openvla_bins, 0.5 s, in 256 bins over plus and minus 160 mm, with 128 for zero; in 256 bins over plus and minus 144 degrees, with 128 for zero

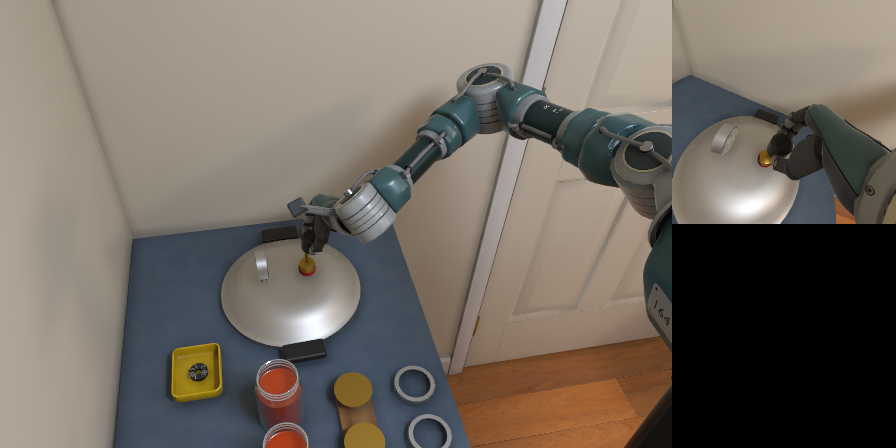R -44 28 1108, -31 65 69, -13 -75 64, 30, tips 15 24 124, 24 70 125, 6 69 125, -10 43 56, -22 42 51. Base. Camera 944, 0 -71 -70

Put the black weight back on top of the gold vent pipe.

121 132 131 128 129 127 41 128 128 128 128 128 128 128 128 128 128 128 128 128 128 128 128 128 128
